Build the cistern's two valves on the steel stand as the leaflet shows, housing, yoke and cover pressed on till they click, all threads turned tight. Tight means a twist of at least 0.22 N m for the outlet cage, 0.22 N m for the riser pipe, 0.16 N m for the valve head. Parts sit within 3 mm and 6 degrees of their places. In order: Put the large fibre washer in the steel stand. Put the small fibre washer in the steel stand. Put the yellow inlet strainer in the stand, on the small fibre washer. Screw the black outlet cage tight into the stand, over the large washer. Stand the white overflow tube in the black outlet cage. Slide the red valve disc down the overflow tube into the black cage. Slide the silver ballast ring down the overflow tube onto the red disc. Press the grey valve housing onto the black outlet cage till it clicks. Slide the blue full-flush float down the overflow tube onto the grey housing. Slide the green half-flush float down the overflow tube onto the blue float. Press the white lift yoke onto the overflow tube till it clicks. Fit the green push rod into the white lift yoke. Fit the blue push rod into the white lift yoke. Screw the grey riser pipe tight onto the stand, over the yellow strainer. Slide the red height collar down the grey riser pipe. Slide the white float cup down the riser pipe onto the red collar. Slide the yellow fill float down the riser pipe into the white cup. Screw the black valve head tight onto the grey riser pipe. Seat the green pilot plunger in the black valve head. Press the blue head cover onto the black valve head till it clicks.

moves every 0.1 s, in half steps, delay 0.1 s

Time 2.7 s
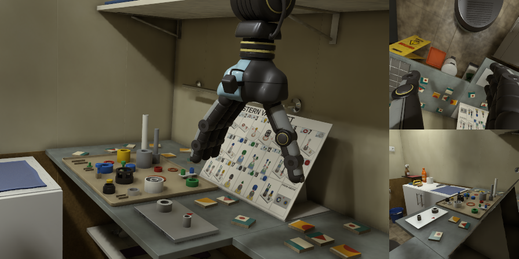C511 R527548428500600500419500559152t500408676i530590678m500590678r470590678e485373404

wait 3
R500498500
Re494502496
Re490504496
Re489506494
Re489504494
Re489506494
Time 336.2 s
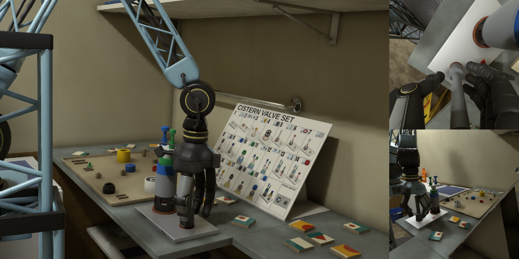C511 R504599488500600500536500593047t500466676i530535678m500536678r470531678e431440487

Rr500501500
Rm500499500
Rm500499500
hold
R500490500
R500478500
R500456500
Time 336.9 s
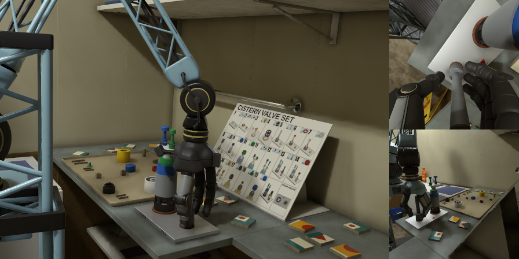C511 R504598488500600500536500593044t500466676i530533678m500533678r470532678e431440487

R500436500
R500412500e442470464
R499400498e437468453
R498400501498500501500
R500410500t500501500i500499500m500499500r500499500
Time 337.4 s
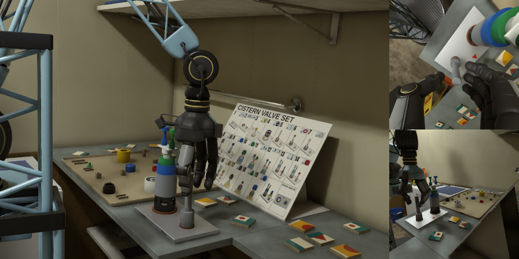C511 R504578489500600501536499593044t500466676i530533678m500533678r470532678e419433478

R502430506
R504448516
R506468541498498501500
R511484567500496500500
R510502591
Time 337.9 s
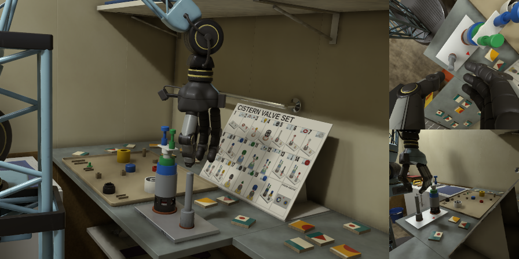C511 R505563494500600500535500594042t500467676i530532678m500532678r470531678e412429470

R511514604500496500500
R506522612
R499526613502496499500
R492528612
R486528608
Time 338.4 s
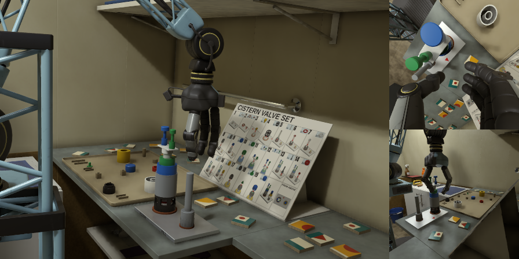C511 R506568521500600500532500595042t500467676i530532678m500532678r470531678e415435485

R478530609
R471534607
R467536603504500498500e490526558
R464536602
R462536600502502499500
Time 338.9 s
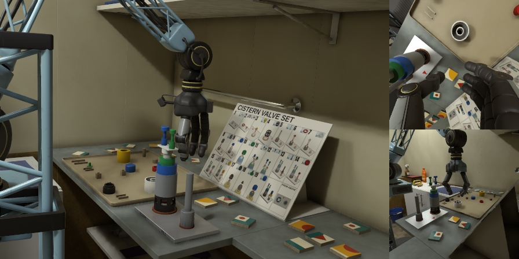C511 R499576548501600501532499595042t500467676i530532678m500532678r470531678e414442501

R462536600
R459536599503502501500
R459536599504502498500
R459536599504502498500
R457538600e480542556
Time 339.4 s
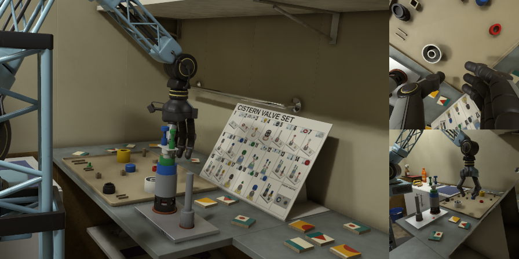C511 R489585573501600501534499594042t500467676i530532678m500532678r470531678e411450515

R459538599502502499500
R459536599
R462534592502502499500
R465532582
R471526566503502501500
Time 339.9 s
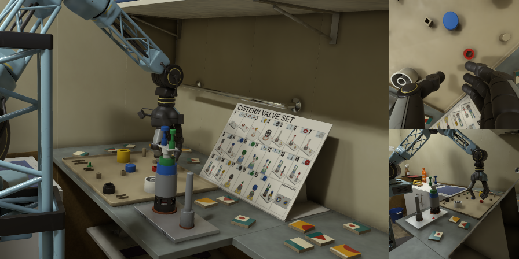C511 R478595598501600501535498594042t500467676i530532678m500532678r470531678e406462530

R477520553
R485514537
R490510524502500499500
R496504510
hold
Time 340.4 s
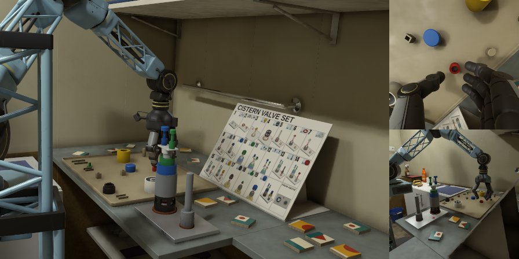C511 R474599608501600502536498593042t500467676i530532678m500532678r470531678e405469536

hold
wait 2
R498502501
R495508504
R492518506
R492526506
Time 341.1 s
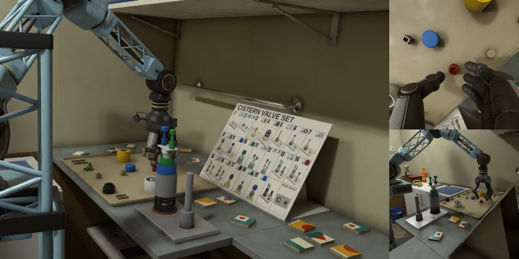C511 R473600609501600502536497593042t500467676i530532678m500532678r470531678e405469536

R494526502
R498522501
R500516500
R500510500
hold
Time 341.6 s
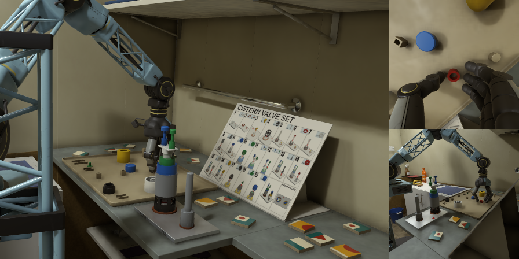C511 R472605610501600502536497593042t500467676i530532678m500532678r470531678e405472538

R499502498
Rt500499500e494504502
hold
Rt500499500
hold
hold
R500502500
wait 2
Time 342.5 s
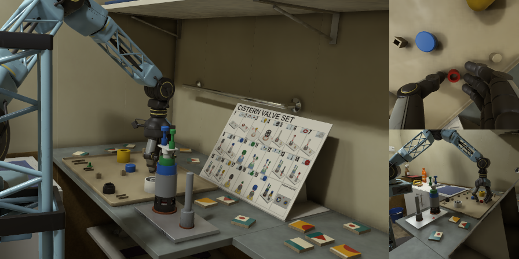C511 R472606610501600502536498593042t500467676i530532678m500532678r470531678e405473539

Rt500503500i500497500m500497500r500497500
Rt500506500i500494500m500493500r500493500
Rt500510500i500491500m500490500r500490500
Rt500511500i500489500m500489500r500489500
Rt500505500i500497500m500498500r500498500
Rt500503499m500499499r500499499
Rt500505498i500500499m500497498r500499499
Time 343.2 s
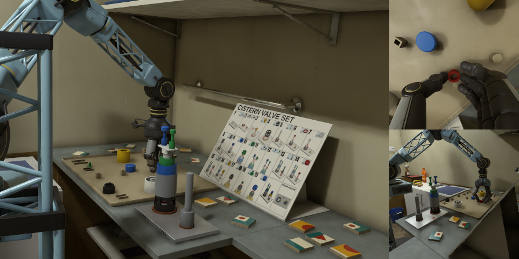C511 R472606609501600502536498593025t500475676i530521678m500523679r470521678e405473539

Rt500508497i500497499m500494498r500497499
hold
Ri500497500m500493499r500497500
hold
Rm500492498
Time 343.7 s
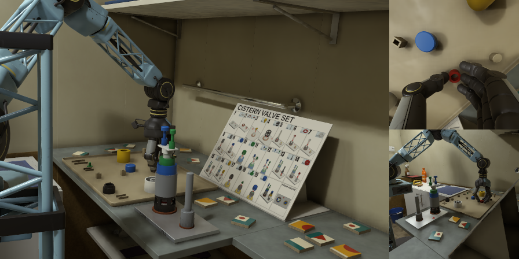C511 R472606610501600502536497593024t500477675i530520677m500524678r470519677e405473539

Rt500507498i500498499r500498499
Rm500491497
R500492500m500491498
R501482497
R507466486
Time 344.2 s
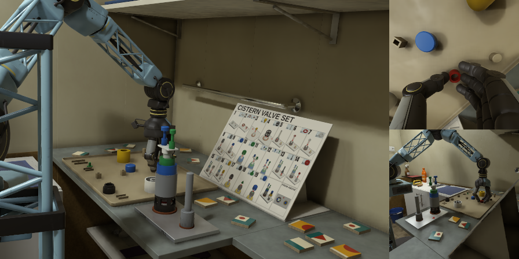C511 R472606610501600502536497593023t500477675i530518676m500524678r470517676e404472539

R514454470
R525448446
R531452424
R538458408
R541460405t500505499m500489497
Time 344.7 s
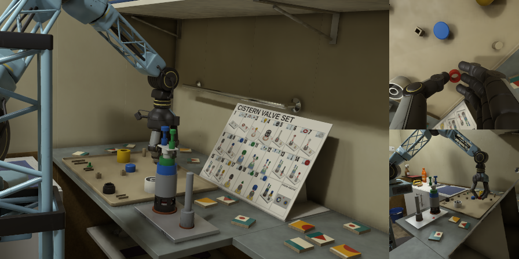C511 R477595600501600503536497593023t500478675i530518676m500525679r470516676e406463531

R541462405e512456452
R542462402e510460452
R540464403498502501500
R542464402
R542464402
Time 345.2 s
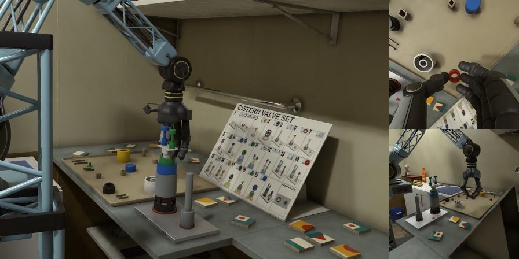C511 R487586575501600503536497593023t500477675i530518676m500524679r470516676e409451517

R542466402
R542466402
R540468403
R536468400
R534468399498502501500e506476452
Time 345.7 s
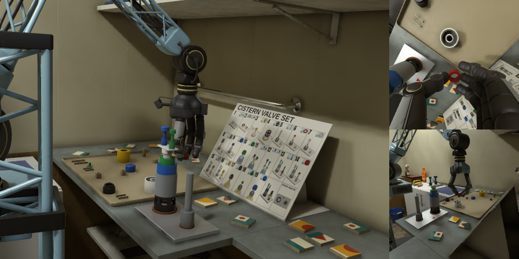C511 R498577551501600503537497593023t500477675i530518676m500524679r470516676e414443503

R531470398e504476453
R529472397498502501500e503476451
R525474394500504500500e502476447
R518476393
R512480393498504501500
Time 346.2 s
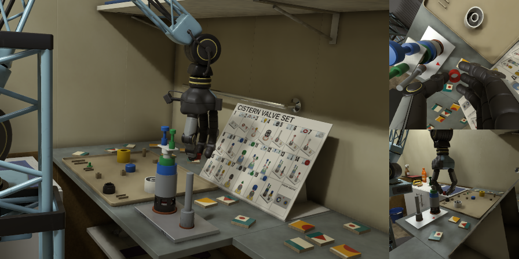C511 R506570527501600503538497592023t500477675i530518676m500524679r470516676e415436489

R507484393497506499500
R502492402497506499500
R498498412498504501500
R499504429498504501500
R499504446
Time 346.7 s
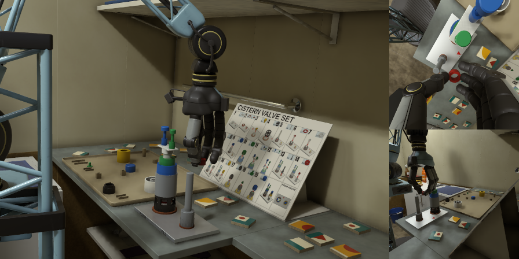C511 R508566501501600503542497591023t500477675i530518676m500524679r470516676e415431476

R498504464
R498502479498502501500
R500502489
hold
R499500498
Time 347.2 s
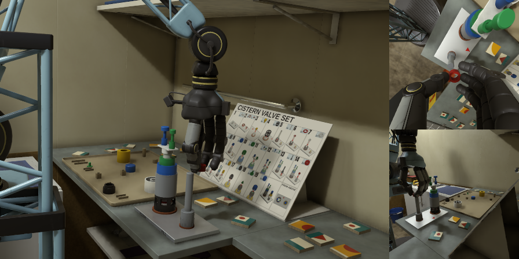C511 R508567490501600502544497590023t500477675i530518676m500524679r470516676e415431473

hold
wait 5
R493502499502500499500
R485502500506500498500
R474502500508500499500
R472500501508500499500
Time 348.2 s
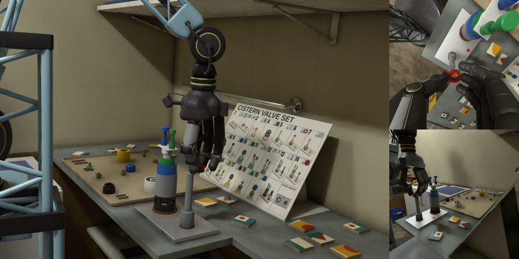C511 R507568490501600504544496590023t500477675i530518676m500524679r470516676e414430471

R478506500
R489508500i500499500m500489496r500499500
R498510501
R500508500
R499506498
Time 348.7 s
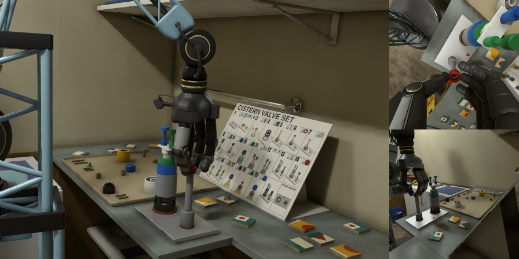C511 R502569490502600507544493589023t500477675i530517676m500523678r470516676e412429467

R499506498
R500504500
hold
hold
hold
